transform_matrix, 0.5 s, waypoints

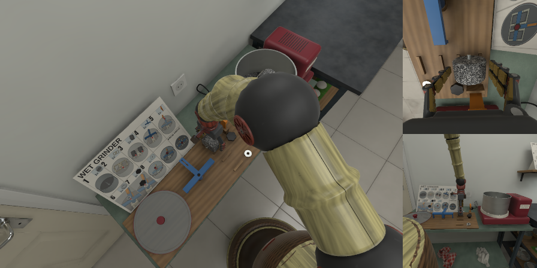R 643 -108 64, 0 0 -100, 99 16 0, 100. Base. Camera 345 84 951, 36 -18 -91, -63 -77 -10
matrix: -0.158 0.987 0.004 0.643 0.987 0.158 -0.002 -0.108 -0.002 0.004 -1.000 0.064; gripper: 0.100
base: 0.000 0.000 0.000

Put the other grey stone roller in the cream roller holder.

matrix: -0.158 0.987 0.004 0.642 0.987 0.158 -0.002 -0.108 -0.002 0.004 -1.000 0.063; gripper: 0.060
